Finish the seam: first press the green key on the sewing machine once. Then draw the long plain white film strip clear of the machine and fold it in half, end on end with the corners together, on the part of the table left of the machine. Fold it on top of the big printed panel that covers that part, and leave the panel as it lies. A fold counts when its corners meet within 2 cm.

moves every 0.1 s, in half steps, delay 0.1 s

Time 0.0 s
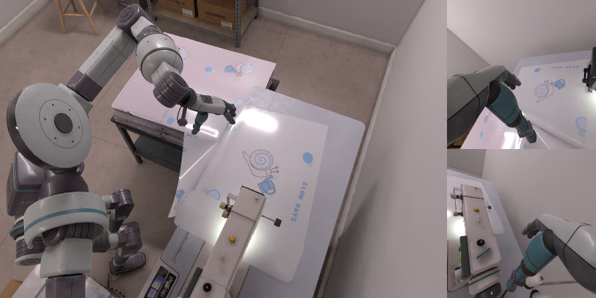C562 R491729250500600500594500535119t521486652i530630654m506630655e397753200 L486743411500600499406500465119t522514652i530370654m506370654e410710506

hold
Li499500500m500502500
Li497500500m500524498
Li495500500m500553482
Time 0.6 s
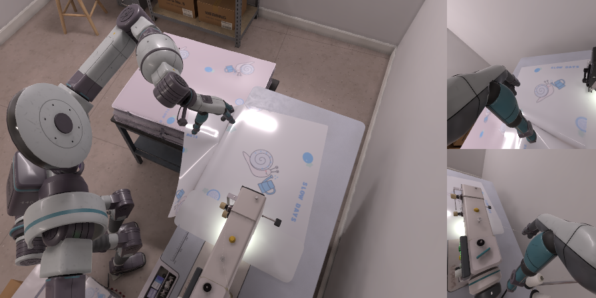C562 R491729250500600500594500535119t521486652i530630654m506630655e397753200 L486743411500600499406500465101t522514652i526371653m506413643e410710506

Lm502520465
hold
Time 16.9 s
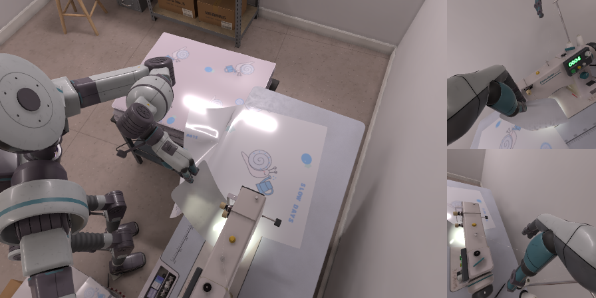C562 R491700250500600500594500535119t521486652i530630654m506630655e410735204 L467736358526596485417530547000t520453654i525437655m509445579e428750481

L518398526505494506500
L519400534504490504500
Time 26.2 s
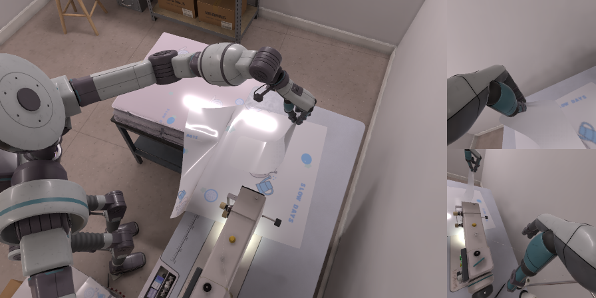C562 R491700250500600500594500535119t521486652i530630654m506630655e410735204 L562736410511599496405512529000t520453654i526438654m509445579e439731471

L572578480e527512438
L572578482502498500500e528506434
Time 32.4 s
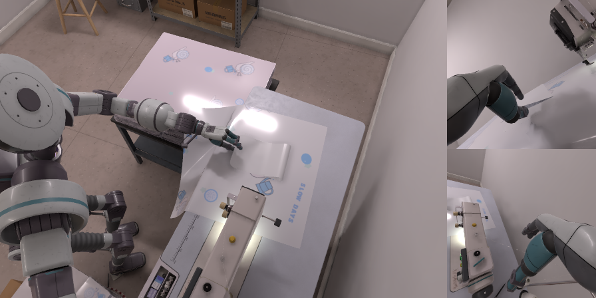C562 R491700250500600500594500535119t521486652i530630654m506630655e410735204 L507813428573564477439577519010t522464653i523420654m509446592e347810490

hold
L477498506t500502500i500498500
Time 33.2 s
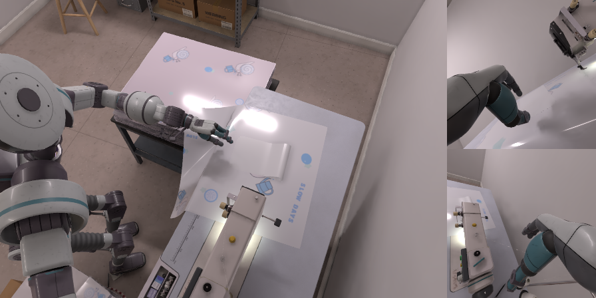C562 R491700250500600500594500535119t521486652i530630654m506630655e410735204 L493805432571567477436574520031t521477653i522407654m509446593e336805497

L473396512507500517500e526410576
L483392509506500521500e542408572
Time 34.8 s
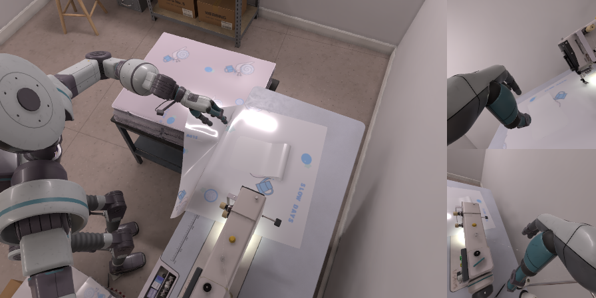C562 R491700250500600500594500535119t521486652i530630654m506630655e410735204 L486772435555582483422558525038t521482653i521402654m509446593e349777518

hold
hold
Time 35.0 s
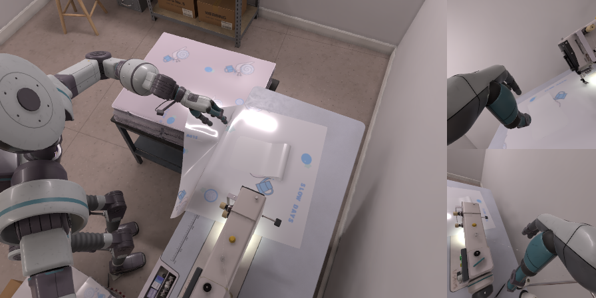C562 R491700250500600500594500535119t521486652i530630654m506630655e410735204 L486772435555582483422558525038t521482653i521402654m509446593e349777518

done
